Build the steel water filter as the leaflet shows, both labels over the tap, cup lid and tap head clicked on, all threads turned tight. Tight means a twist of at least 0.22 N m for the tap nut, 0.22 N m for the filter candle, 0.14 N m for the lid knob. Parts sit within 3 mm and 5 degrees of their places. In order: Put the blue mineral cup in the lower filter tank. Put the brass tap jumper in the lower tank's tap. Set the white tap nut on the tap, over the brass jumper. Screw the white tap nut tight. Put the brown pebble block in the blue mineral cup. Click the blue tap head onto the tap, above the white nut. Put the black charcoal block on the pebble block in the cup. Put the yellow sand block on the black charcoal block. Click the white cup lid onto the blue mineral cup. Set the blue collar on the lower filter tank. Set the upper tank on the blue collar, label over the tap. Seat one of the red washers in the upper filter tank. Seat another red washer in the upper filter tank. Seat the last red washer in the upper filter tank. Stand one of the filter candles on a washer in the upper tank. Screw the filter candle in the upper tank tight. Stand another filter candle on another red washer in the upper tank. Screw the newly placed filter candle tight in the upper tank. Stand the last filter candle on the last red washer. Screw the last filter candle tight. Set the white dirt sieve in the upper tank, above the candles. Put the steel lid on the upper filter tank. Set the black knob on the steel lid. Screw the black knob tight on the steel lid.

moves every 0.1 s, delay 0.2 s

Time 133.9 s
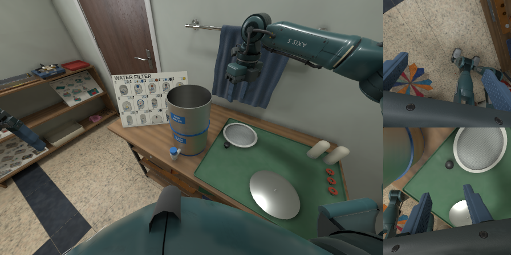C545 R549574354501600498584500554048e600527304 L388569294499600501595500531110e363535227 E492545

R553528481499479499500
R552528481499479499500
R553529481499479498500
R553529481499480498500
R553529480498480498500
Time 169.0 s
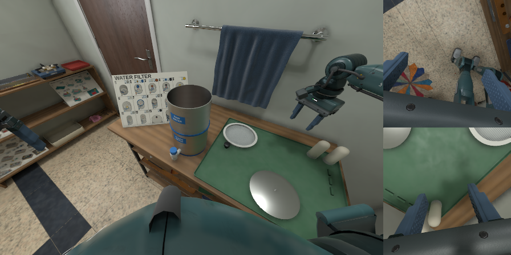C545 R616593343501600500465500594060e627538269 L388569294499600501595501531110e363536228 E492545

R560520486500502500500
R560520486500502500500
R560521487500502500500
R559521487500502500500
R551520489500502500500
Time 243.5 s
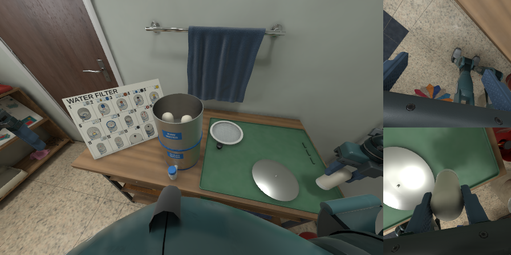C545 R610601301501600500597499474041e630549228 L388569294499600501595501531110e363536228 E492545

R457474525500459501500
R457474524500459500500
R456474523500459500500
R456474521500459500500
R455474520500459500500
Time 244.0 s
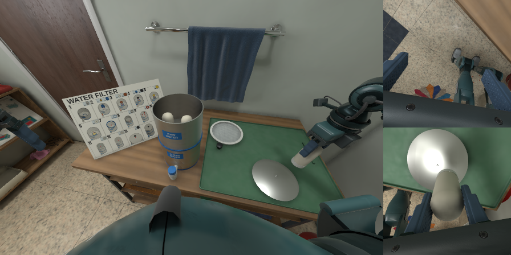C545 R590589313501600500591500542041e631541253 L388569294499600501595501531110e363536228 E492545

R454474519500459500500e485476546
R454474518500459500500e481474545
R454473518501459500500
R455475517500460501500
R455475517500460501500
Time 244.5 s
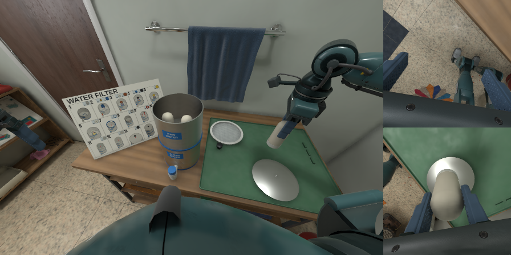C545 R563574324501600500528500596041e622528278 L388569294499600501595501531110e363536228 E492545

R454474517501459500500
R454474517501459500500e465478533
R454474517500458500500
R455474518501459500500
R455476517501459500500
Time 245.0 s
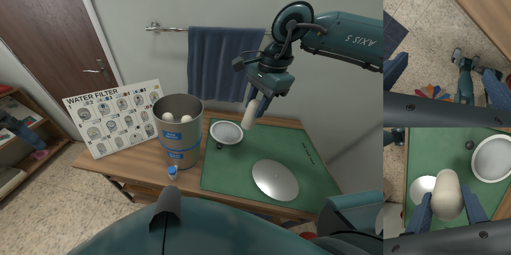C545 R541561332501600500461500592041e604517298 L388569294499600501595501531110e363536228 E492545

R455476517500459500500
R454478517500459500500
R454482517501459500500
R454489517501459500500e453494515
R455497517501459500500e453497512
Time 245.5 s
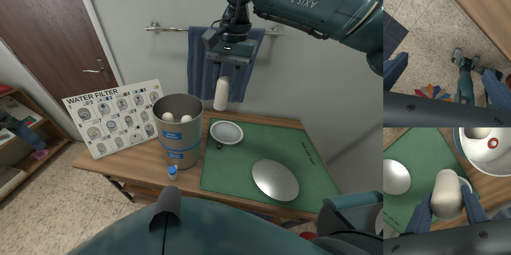C545 R514548342500600500405500532041e580512310 L388569294499600501595501531110e363536228 E492545

R456506518501459500500e455503510
R457512518501460500500
R465515515501468500500
R476514510501478500500
R489508506501489500500
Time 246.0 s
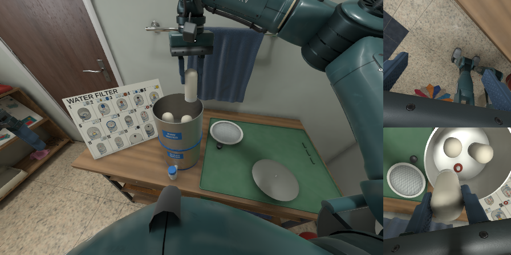C545 R493550350500600500406500467041e556514316 L388569294499600501595501531110e363536228 E492545

hold
hold
R501500500500500500500
hold
R500502500
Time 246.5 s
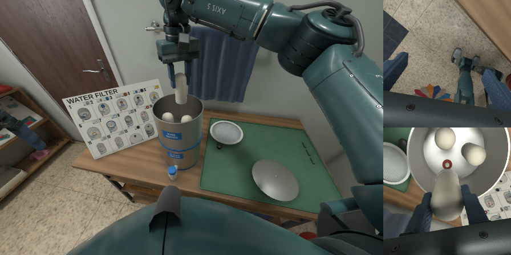C545 R488554352500600500411500454041e552515316 L388569294499600501595501531110e363536228 E492545

R500514500
R500528501
R500541501
R500548501
R500545500
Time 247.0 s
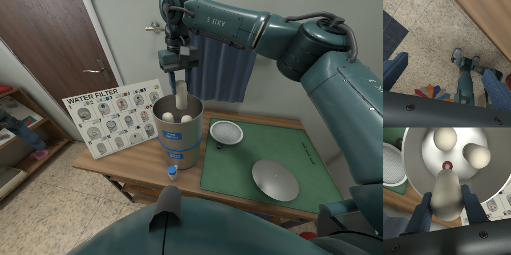C545 R488564352500600500411500454041e554521318 L388569294499600501595501531110e363536228 E492545

R500538500
R500523500
R500511500
hold
hold
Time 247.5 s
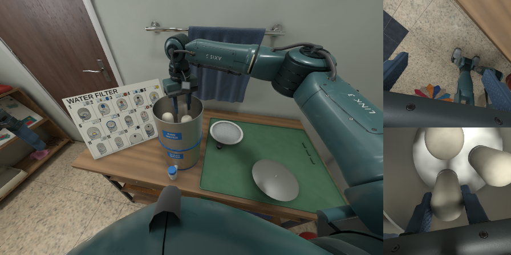C545 R488581352500600500411500454041e556529319 L388569294499600501595501531110e363536228 E492545

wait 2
R501500500
R501501500
R501503500
R500505500
R500505500
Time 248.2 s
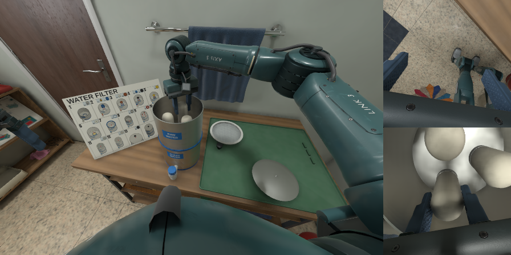C545 R488582352500600500411500454041e556529319 L388569294499600501595501531110e363536228 E492545

R500504500
R501502500
hold
R500500500
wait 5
R500500500500504500500
R500501500500524500500
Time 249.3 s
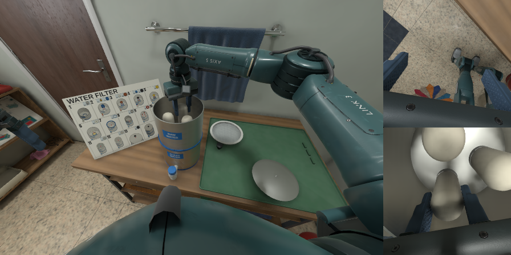C545 R488583352500600500411500454041e556530319 L388569294499600501595501531110e363536228 E492545

R500502500500547501500
R500503500500558501500
R499503500500561501500
R499504500500561501500
R499504500501561501500
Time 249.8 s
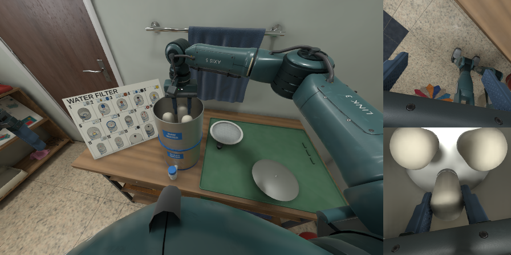C545 R488583353501600500402501519041e556529319 L388569294499600501595501531110e363536228 E492545

R499504500501561501500
R499504500501561501500e502496499
R499503500501561501500e501495499
R499503500501561501500
R500503500501561501500
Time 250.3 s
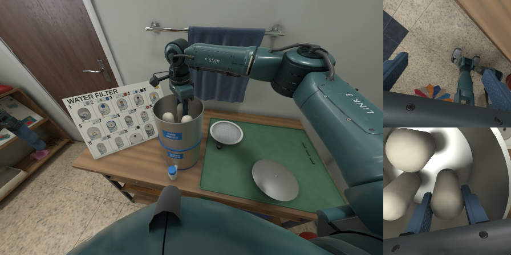C545 R488583353501600499475501597041e555527319 L388569294499600501595501531110e363537228 E492545

R500503501501560501500
R500503501501560501500
R500503501501560501500
R500503501501561501500
R500503500501561501500e501493499
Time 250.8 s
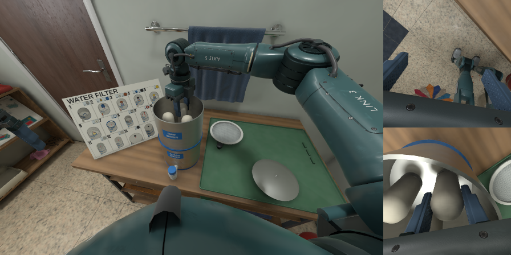C545 R488583353500600499583500556041e555526319 L388568294499600501595501531110e363536228 E492545

R500503500501560501500
R500503500501561501500
R500503500501560501500
R500503500501561501500
R500503500501561501500
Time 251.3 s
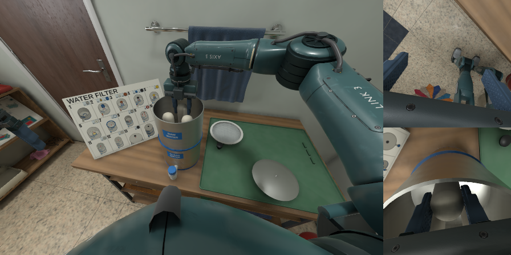C545 R489583353500600499587499451041e555523318 L388568294499600501595501531110e363536228 E492545

R500503500501557501510
R500503500501536501509
hold
hold
R499499500500496500500
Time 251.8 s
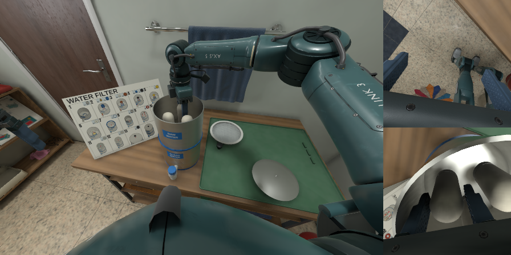C545 R489584352500600500529500404050e555521318 L388568294499600501595501531110e363536228 E492545

R499498500500476500500
R499497500500453500500
R500498500501442499500e500502501
R500499500501440499500
R500500500500440499500
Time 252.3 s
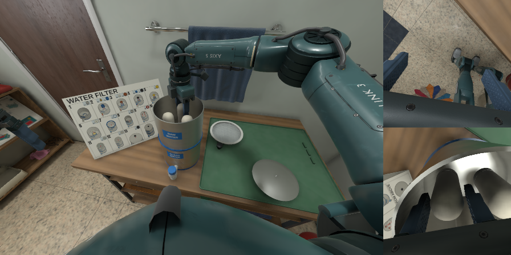C545 R488583353500600500568500427050e555522318 L388568294499600501595501531110e363536228 E492545

R501501500500440499500
R500500500500440500500
R500500500500440500500
R500500500500440499500
R500501500501440499500
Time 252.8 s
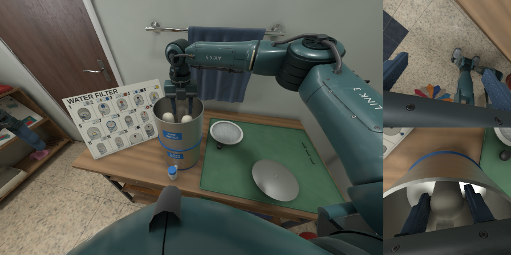C545 R488583353500600500593500538050e556525319 L388569294499600501595501531110e363536228 E492545

R500500500500440500500
R500500500500440500500
R500500500500440499500
R500500500500440499500
R500501500500440500500
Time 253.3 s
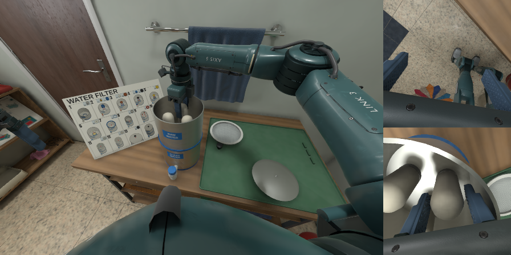C545 R488583353500600500518500598050e556528319 L388569294499600501595501531110e363536228 E492545

R500501500500440500500e501500500
R500500500501440499500
R500499500501440499500
R500500500500439499500
R500500500500440499500
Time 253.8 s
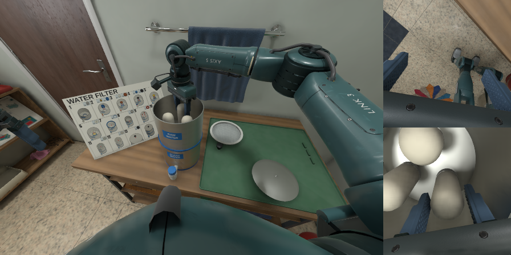C545 R488584353500600501420500560050e556529319 L388569294499600501595501531110e363537228 E492545

R500500500500440500500
R500500500500444500460
R500501500500464499460
R500500500500487499460
R500500500500498500460
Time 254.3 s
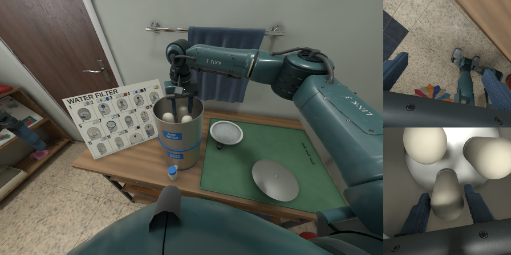C545 R488584353500600500408500461044e556531319 L388569294499600501595501531110e363536228 E492545

R500500500500504500490
R500502500500525500490
R500503500500547500490
R500504500499557501500
R500505500500559501500
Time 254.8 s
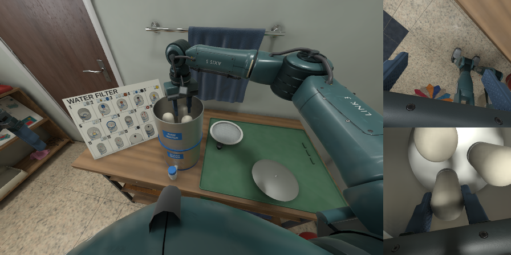C545 R488584353500600501402500480041e556531320 L388569294499600501595501531110e363537228 E492545

R500505500500560501500
R500505500500560501500e502498499
R500505500500560502500e503495499
R500505500500560502500
R500505500500560502500
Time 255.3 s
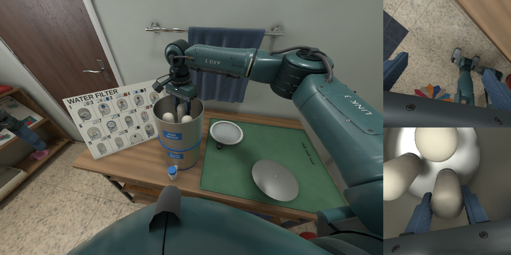C545 R488584353501600500436501577041e556528319 L388569294499600501595501531110e363536228 E492545

R500505500501560502500
R500505500501560502500
R500505500501560501500
R500505500501561501500
R500505500501561501500
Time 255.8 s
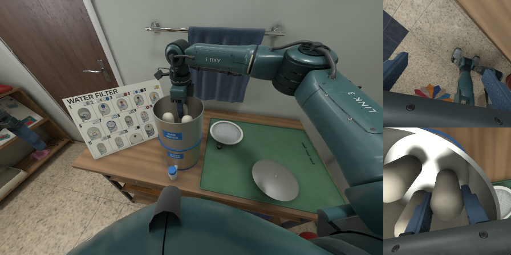C545 R488584353500600500538500592041e556527319 L388569294499600501595501531110e363536228 E492545

R500505500501560501500
R500505500500559501500
R500505500500560501500e500494499
R500505500500560501500
R499505500500560501500
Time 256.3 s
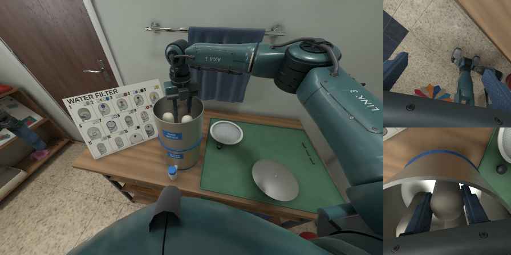C545 R488584353501600500600499508041e555525319 L388569294499600501595501531110e363536228 E492545

R499505500501560501500
R499505500501560501500
R499505500501556502500
R499504500501536501500
R499504500501514501500
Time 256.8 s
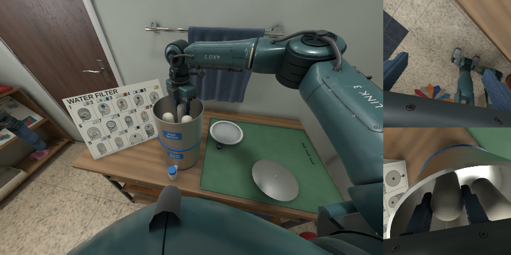C545 R488584353501600499554499416041e554522318 L388569294499600501595501531110e363536228 E492545

hold
hold
R500500500500500500500
hold
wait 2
R500500500500500500510
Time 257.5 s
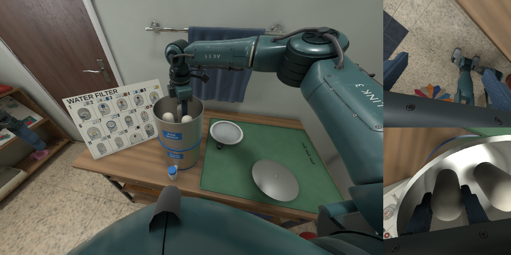C545 R489584353501600499535499406041e555521318 L388569294499600501595501531110e363536228 E492545

R500500500500500500509
hold
hold
R500500500500498500500
R499500500501481501500
R499500500501458501500
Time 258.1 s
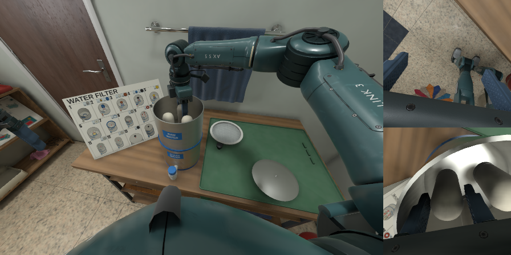C545 R489584353501600499536499407050e554521318 L388569294499600501595501531110e363536228 E492545

R500500500500445500500
R500500500500441499500
R500500500501441499500
R500500500500441500500
R500500500500441500500
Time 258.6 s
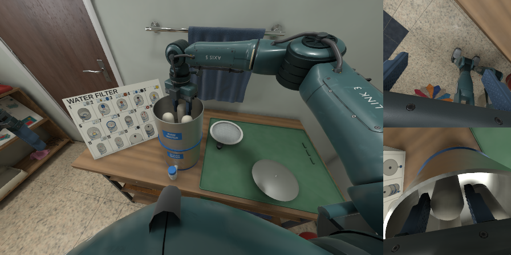C545 R488584353500600500597500474050e556524318 L388569294499600501595501531110e363536228 E492545

R500500500500440499500
R500501500501441499500
R500500500500441500500
R500500500500441500500
R500500500500440499500
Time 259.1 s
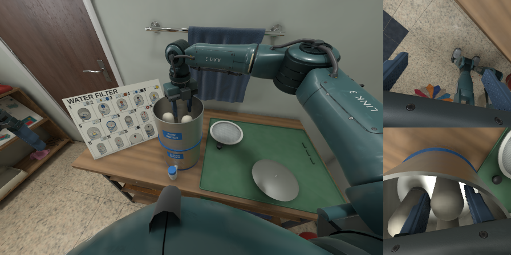C545 R488584353500600500568500573050e556527319 L388569294499600501595501531110e363536228 E492545

R500500500501442499500
R500500500500441500500
R501500500500440500500
R500500500500440499500
R500501500500441499500
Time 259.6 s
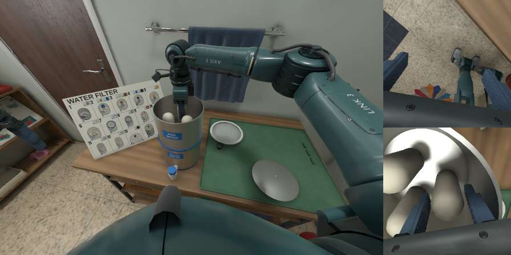C545 R488584353500600500476500597050e556529319 L388569294499600501595501531110e363536228 E492545

R500501500500441500500e501501500
R500500500500441500500
R500499500500441499500
R500500500500441499500
R500501500500442500460
